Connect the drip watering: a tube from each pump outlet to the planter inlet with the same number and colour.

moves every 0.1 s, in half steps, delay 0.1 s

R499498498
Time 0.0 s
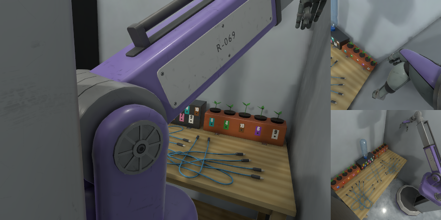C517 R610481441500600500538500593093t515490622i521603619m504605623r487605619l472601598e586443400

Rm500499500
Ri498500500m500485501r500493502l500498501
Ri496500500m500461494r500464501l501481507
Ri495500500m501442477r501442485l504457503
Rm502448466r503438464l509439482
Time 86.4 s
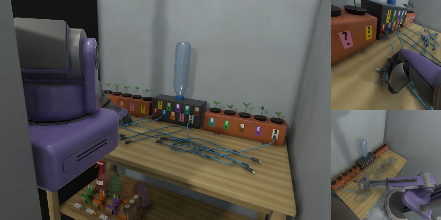C517 R446612540505591542599502484000t517536604i520557602m506535584r491532578l483532568e419558497

R498490501t505526480i505480485m500498496r500499496l501499496
R502466499500502500500m500498496l501499496
R512436498499506498500t505527479i505480484m500499496r501499496
R527418497500514500500t504527478i505479483m500499496r501499496l501500496
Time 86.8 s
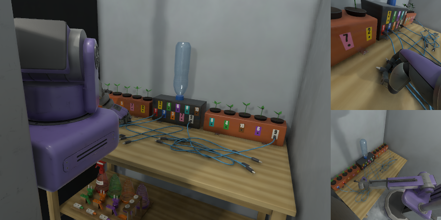C517 R446608540505591542599502484000t518537605i519557602m506533580r491532575l484530563e420553497

R541426497501522502500m500499496r500499496
R554454497499530503500t504526477m500499496r500499496l500500497
R560492509498532501500i505478482m500499496r500499496l500500498
R563522529498528501500
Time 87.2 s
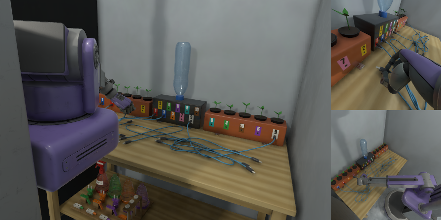C517 R455596540511591540595503469000t518538605i519557603m507532575r491530571l484530559e426545503

R551534538500518500500m500500497r500499496l500501498
R536530536
R516516522500502500500r500500496
R507504508i505478481m500501498r500500496
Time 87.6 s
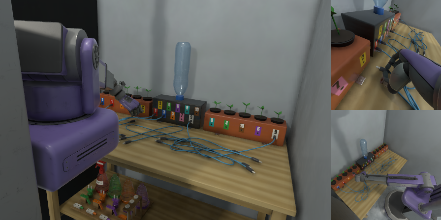C517 R464602547515591538591503458000t518538605i519557603m507531572r492529567l484531557e431550513

hold
hold
hold
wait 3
R503498497
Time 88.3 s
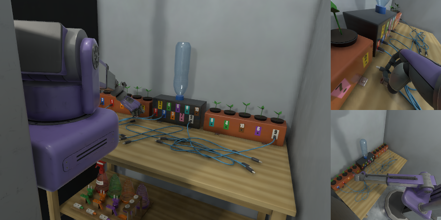C517 R464602548515591538591503458000t518538605i519557603m507532570r492529566l484531556e432550513

hold
hold
hold
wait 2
R507496515494500502500
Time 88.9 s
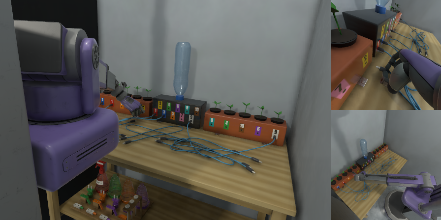C517 R464602547515591538591503458000t518538605i519557603m507532570r492529566l484531556e432550513

R512496530491502505500
R514496535491502505500
R511496526
R510496518
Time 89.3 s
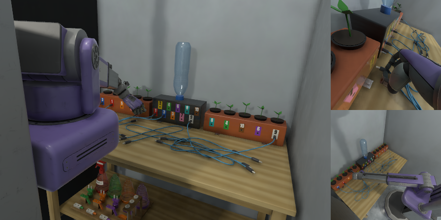C517 R466602553513594533590503457000t518538605i519557603m507532570r492529566l484531556e434549521

R508498512
R508498510
R507498508
hold
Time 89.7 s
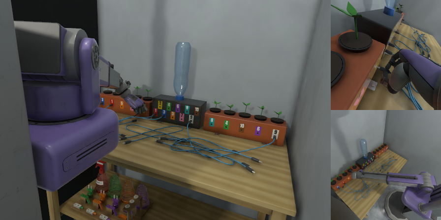C517 R467602555513594533590503457000t518538605i519557603m507532570r492529566l484531556e435549523

R503498503
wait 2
R503498503
R502500506
R503500508
R503500509
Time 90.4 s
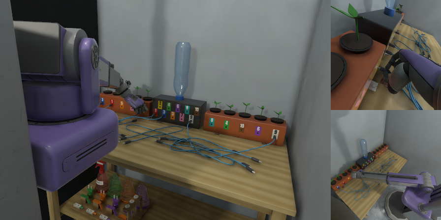C517 R468602556513594533590503457000t517538605i519557603m507532570r492529566l484531556e435549524

R504500513
R506500517
R507500521
R510500524
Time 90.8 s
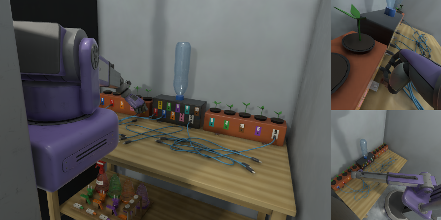C517 R468602557513594533590503457000t517538605i519557603m507532570r492529566l484531556e436549526

R510502528
R510502528500498500500
hold
hold
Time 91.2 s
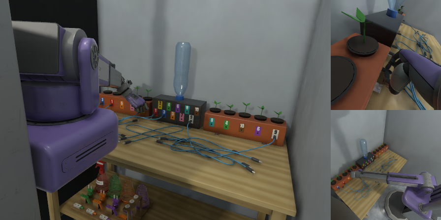C517 R469602559513593533590502457000t513539604i519558603m507532570r492529566l484531556e436549528

hold
R501500510t505514491i503487492
R496500501t501500500i500500501r500500501l499500500
R496502499t500499500i500501500r500500501l500500501
R497502499r500500499l501500500
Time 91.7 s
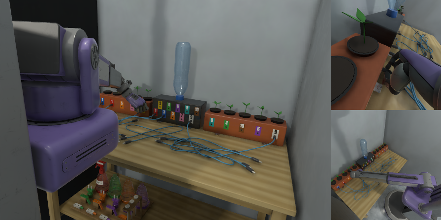C517 R469601559513593534590502457000t513538605i519559604m507532570r492529566l483531556e436549527

R497502499t500499499i500500499r500500499l501500500
R496498495i500501500
R493484485t499495500i499504501m500500501r500500501l500500501
R487468468500502500500t502491501i499507502m500500503r500500503l499500505
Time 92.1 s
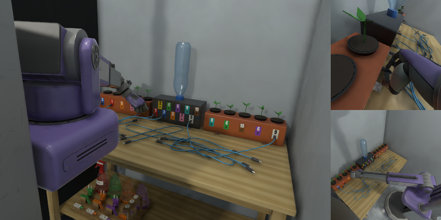C517 R468601559513593533591502458000t513536604i519561603m507532570r492529566l484531556e435548526

R479454444502506499500t503493502i499507502m500502511r500501505l499500510
R472452423504512499500t504496500i500503501m500501508r499501506l499500507
R469470407507520496500m500503509r499502505l500499506
R468494401509528495500i500499500m500503505r500501503l500500505
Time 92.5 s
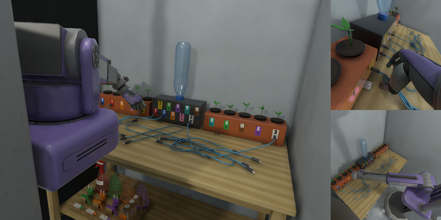C517 R463593547515593534588503453007t516529605i518568605m507533579r492530572l482531564e430542514

R470518400509532495500m500503507r500501503
R474530410507530496500m500501503
R487536443505520496500m500501502r500500502l500501502
R499536477501510497500m499500502l500501502
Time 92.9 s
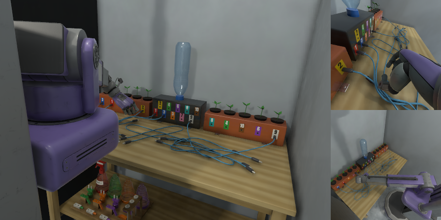C517 R458597529526590536577503437008t517528604i518567605m507536585r491532576l482531568e424547501

R504524499r500500501l500501502
Rl500501502
hold
hold
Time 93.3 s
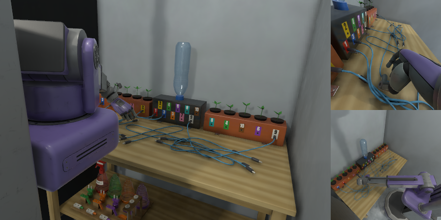C517 R458601528527590535576502435008t517528604i518567605m506536587r491532578l482532570e424550502

R495502504500496500500
R487506511500488500500
R475514519500482500500
R470520523499476503500
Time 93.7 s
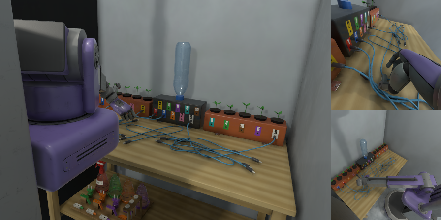C517 R456603530525590537580502440008t517528604i518567605m506536587r491532578l482532570e422551502

R468528524499476503500
R473532520501478502500
R482530515500484500500
R492522509
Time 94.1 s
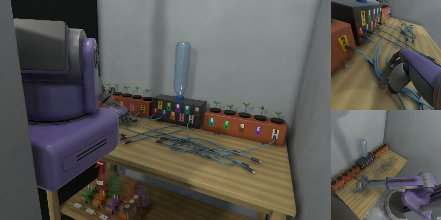C517 R450609535519590539588502452008t518529604i518567605m506536587r491532578l482532570e418556502

hold
R499504498
hold
Rt499498501
Rt499497501
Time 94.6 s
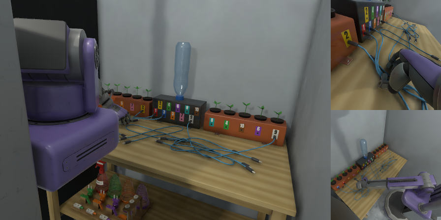C517 R450610535518590539588503453007t519530603i518567605m506536587r491532578l482532570e418557502

Rt499502501i500497500
Rt499503500i501495499
hold
Rt499502500i501495499
Ri500495499
Rt499501501
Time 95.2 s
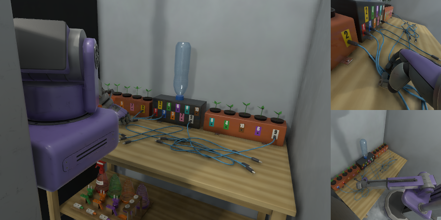C517 R449610535518590539588503453000t519534603i519561604m506536587r491532578l482532570e418558502

Rt499502501i500495499
Rt499503501i501496499
Rt499503500i501496499
Rt499503500i501496499
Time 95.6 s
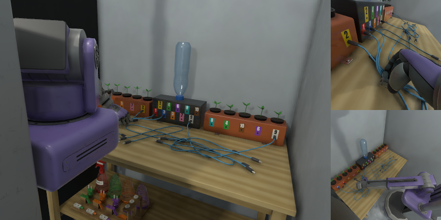C517 R449610535518590539588502453000t518537604i519556603m506536587r491532578l482532570e418558502

Rt499503500i500496499
Rt499503501i500496499
R498494501500496500500i500496499
R494484506500490500500t500503500
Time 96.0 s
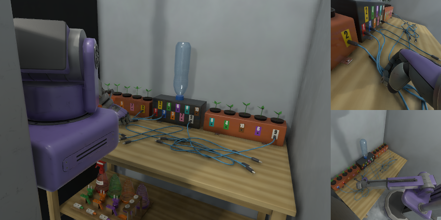C517 R449610535518590539588502453000t518540604i520552603m506536587r491532578l482532570e418557502

R484480514500482500500
R476482523500474500500t500503499
R471488527500466500500t500503499
R469492527503464501500
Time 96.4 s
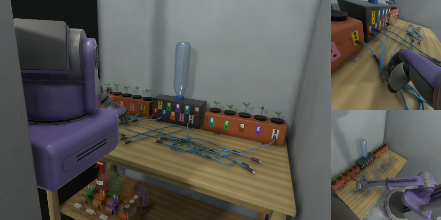C517 R445608539513590541594502466000t517541605i520552603m506536587r491532578l482532570e416555501

R469496527503464501500
R471500527502466499500t500503499
R471506527500464500500
R469512527501464502500t501501498i501497498m500500499
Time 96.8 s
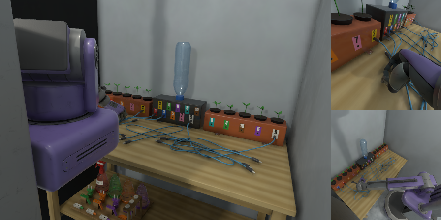C517 R439607545503590543599502489000t517541605i520552603m506536587r491532578l482532570e414555499

R474518524501470502500t501503496i501495496m501499497r500499497l501500498
R484524516503480501500t501505495i502493495m501498496r500499496l502499496
R492520507502488499500t501506496m501498496r500499496
Rm500498496r500499496l502499496
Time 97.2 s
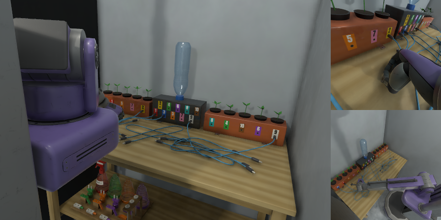C517 R434612549494590543600503508000t518541603i520550602m507534583r492531576l483531567e414559499

R499502498i501496497m500498496r500499496l501499496
Rt500501500i500501499m500499496r500499496l501499496
Rt499500500m500499496r500499496
Rt500499500l500501499
R502498499t500496501i500504501m500500501r500500499l500501501
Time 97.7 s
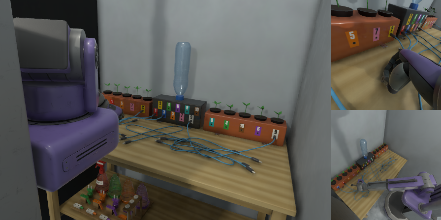C517 R434612550494590543600502510000t518541602i520553601m507532577r492529570l484530561e414559499

R501496497t499490504i499511503m500501503r500501503l499502506
R501494497t499488502i498515503m499504507r499502507
R501492497t499489502m499504508r499502507
R503484497t499491502i499506501r500501503
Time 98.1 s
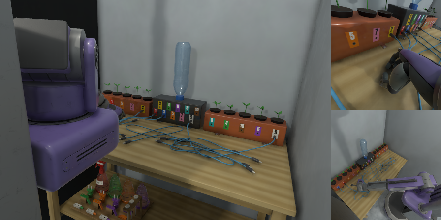C517 R434612549494590543600502509006t517530604i518566604m506535583r491531576l482532567e414558499

R502472493t500497500i499502501m500501503r500500501l500501504
R504456482m500500501
R505448471t501502499l500500502
R504456469t500501499l500500501
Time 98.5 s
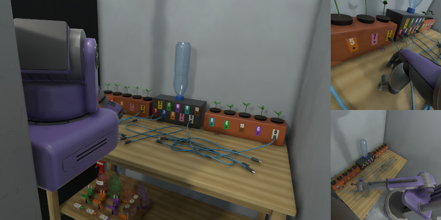C517 R434604547494590543600502509010t517527604i518568605m506536587r491531578l482532570e415552495

R502474474l500500501
R501488485
hold
hold
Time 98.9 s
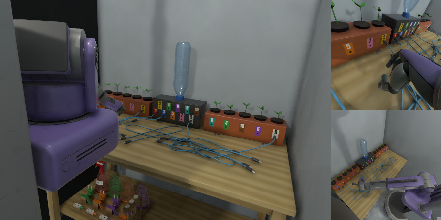C517 R434601543494590543600502509010t517528604i518568605m506536587r491531578l482532570e415549492

Rt500501500
hold
R505494496500504500500
R513488494500512500500
R520480491500520500500
R530474488500530500500
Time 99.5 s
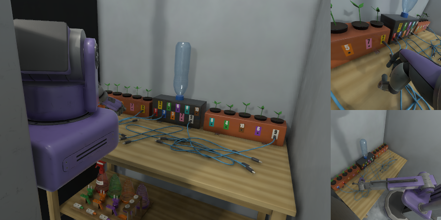C517 R436600543496590543600502504009t517529604i518568605m506536587r491531578l482532570e415547493

R533472487500534500500
R537476485500538500500
R535484486500538500500
R537490485500538500500
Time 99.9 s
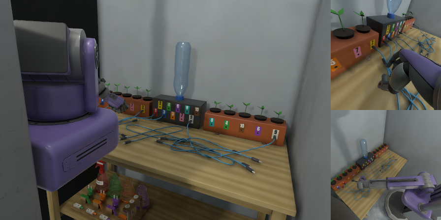C517 R443595540506590543598503481009t517529604i518568605m506536587r491531578l482532570e416544497

R536494488500536500500
R536498488500536500500
R536506488500536500500
R541518490500538500500
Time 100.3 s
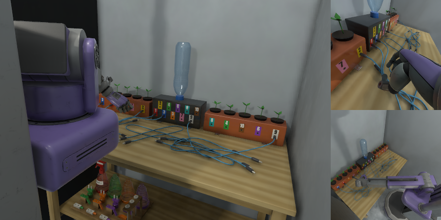C517 R450594538517590541590503457009t517529604i518568605m506536587r491531578l482532570e420544503

R537526496498530501500
R527532504497518499500
R516526505499508498500
hold
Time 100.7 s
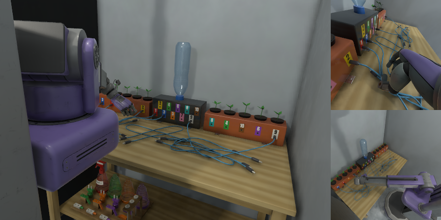C517 R456600537524590536581502441009t517529604i518568605m506536587r491531578l482532570e423549509

hold
hold
R507510508501502502500
R515524520
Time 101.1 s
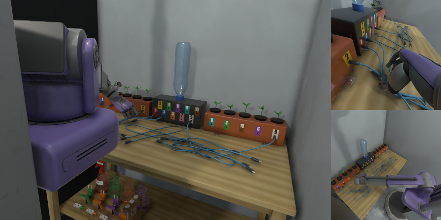C517 R457601538524590536580502441009t517529604i518568605m506536587r491531578l482532570e424550510

R520542527500504500500
R517550526
R513544519i500499500
R509530508
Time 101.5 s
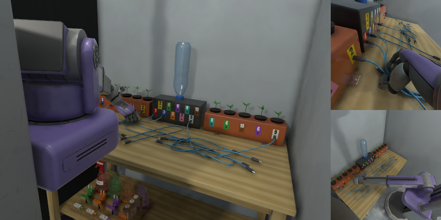C517 R460611544525590536579502439008t517529604i518567605m506536587r491531578l482532570e426558516

R504514501501500502500i500499500
hold
Ri499501502m500501502
Rm500502503
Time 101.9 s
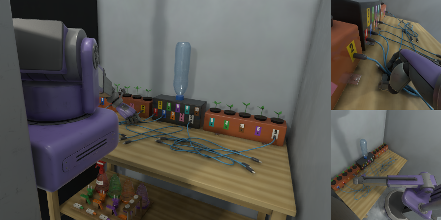C517 R461612544525590536579502439007t517529604i518565603m506535585r491531578l482532570e427559516

Ri499502503
R503508503
R506508506m500502504
R507508508i499503504
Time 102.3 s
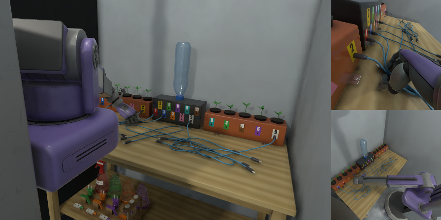C517 R461612544525590536579502439007t517529604i518565603m506536585r491531578l482532570e427559517

hold
hold
Ri498504504m499502504
Ri498505504
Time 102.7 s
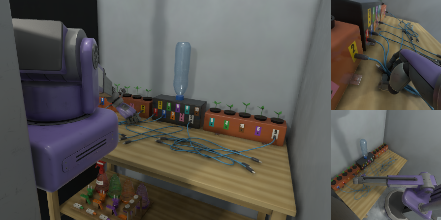C517 R461611544525590536579502439007t517529604i518565604m507536586r491531578l482532570e427559517

Ri498505505m499502504
Ri498506505
R506508504501496502500m500502504
R504508507501494502500i498507504m500502504
